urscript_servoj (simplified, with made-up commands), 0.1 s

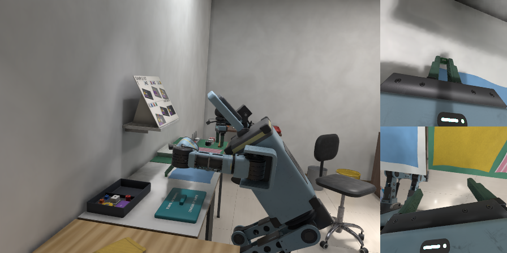R joints 145 83 -73 130 -64 114 -150, 343 -376 924, 0 1 -100, 38 -92 -1, 110. L joints 130 6 -94 95 54 -92 98, 591 -33 791, 61 9 -79, 14 -99 0, 18. Torso joints 227. Base. Camera 76 1581 1352, 23 -96 -16, -97 -25 6
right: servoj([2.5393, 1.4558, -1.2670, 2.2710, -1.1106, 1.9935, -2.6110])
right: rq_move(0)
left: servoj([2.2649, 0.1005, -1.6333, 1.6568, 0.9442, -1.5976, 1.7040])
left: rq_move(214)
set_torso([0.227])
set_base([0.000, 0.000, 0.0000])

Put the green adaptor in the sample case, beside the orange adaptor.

left: servoj([2.2755, 0.1026, -1.6209, 1.6592, 0.9556, -1.6077, 1.6964])
left: rq_move(254)
set_base([0.000, 0.000, 0.0001])
